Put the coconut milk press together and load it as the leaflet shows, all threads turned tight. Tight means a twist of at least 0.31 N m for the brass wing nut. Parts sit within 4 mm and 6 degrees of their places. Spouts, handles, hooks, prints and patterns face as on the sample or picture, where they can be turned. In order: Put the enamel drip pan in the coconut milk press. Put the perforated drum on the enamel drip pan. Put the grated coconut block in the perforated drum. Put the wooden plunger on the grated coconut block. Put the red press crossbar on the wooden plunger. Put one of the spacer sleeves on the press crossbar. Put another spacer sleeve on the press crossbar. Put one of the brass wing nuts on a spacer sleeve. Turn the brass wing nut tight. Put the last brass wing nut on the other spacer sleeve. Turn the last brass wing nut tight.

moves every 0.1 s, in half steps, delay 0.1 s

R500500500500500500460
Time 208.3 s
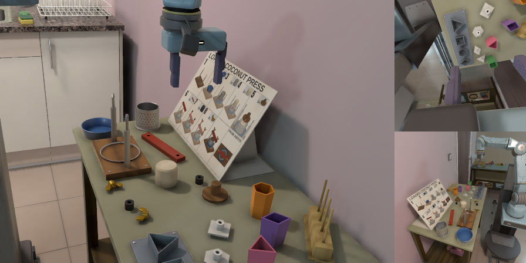C526 R499563413501600500592499540072e427527377

R494504508500500500460
R485512522500498500460
R471520543501494498461
R458528563501494498500
R446532577499494497500
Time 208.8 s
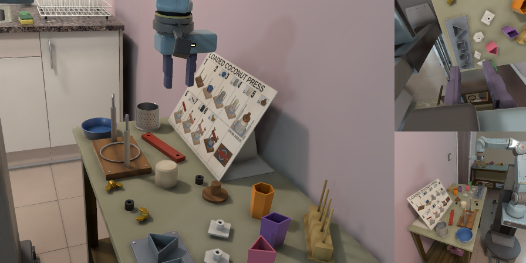C526 R494567420502600500591498542024e425526378

R443534585501492498500e469484528
R440532585502488497500
R442530586502486497500
R442528586502486497500
R441528588502488497500
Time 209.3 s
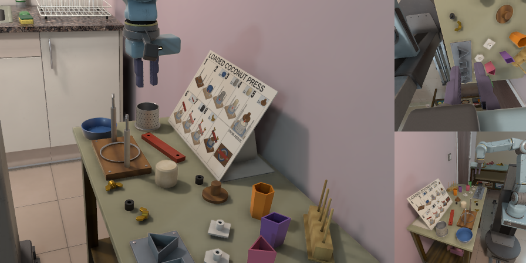C526 R478576443504600501586496551020e418523385

R441530588502490497500
R441530588504490498500
R442530586503490499500
R443528585501490498500
R445530586502490497500e544512532
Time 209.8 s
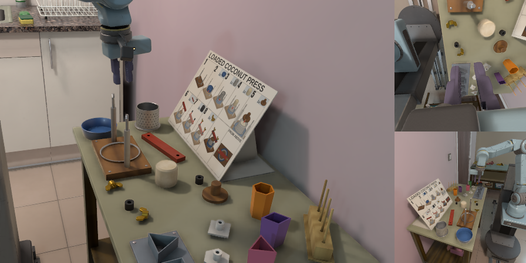C526 R462585467506600503580493559020e418522394

R445530586502490497500e573524527
R444530587503490499500e582532539
R442530586503490499500e561528556
R440530585502490497500e538522569
R441534588502488497500e527522578
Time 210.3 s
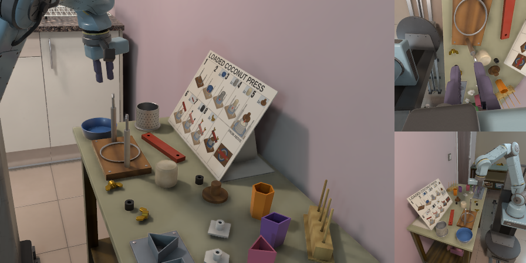C526 R447593491508600506574491566020e434528406

R443542585504486498500
R446552580504486498500
R451562573504488498500
R456576565501490498500
R463586555501492498500
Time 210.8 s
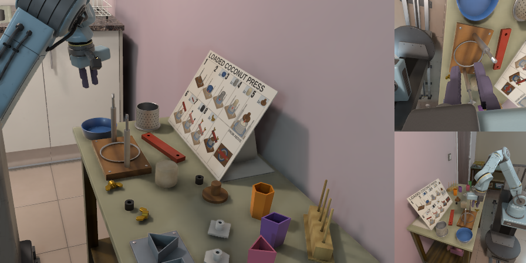C526 R431609514509599509565487575020e443538433

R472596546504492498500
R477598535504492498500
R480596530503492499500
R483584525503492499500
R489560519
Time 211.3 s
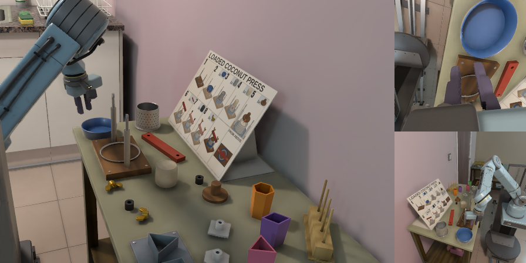C526 R425633524510599511559485579020e447548448

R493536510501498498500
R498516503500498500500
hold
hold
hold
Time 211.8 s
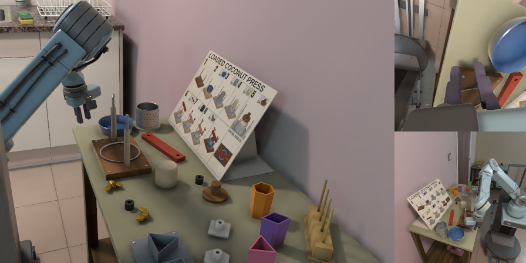C526 R424639526510599512558485580020e448553454

R505490511500512500500
R512484522501526498500
R513484531501534498500
R514488536502538501500
R516498537502538501500
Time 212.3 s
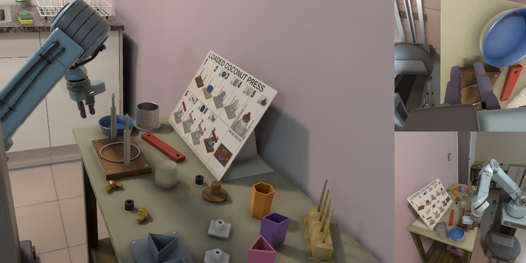C526 R426636531512599510573484567020e446553456

R517510536500536500500
R515516532500534500500
R514516526501530498500
R508510513501516498500
R502502504500506500500
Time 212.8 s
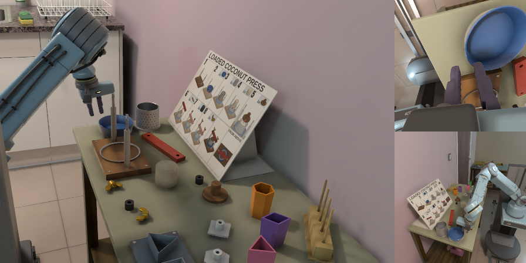C526 R430639540515599507590484541020e444558463

R500498500
hold
R500504500
R503518502
R507532504
